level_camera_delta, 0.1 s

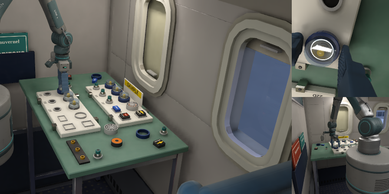R -351 716 1622, 0 100 -1, -40 1 92, 63. Base. Camera 755, 4 41 91, 100 -9 0

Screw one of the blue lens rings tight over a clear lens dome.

R487500490501439500500 B500500500
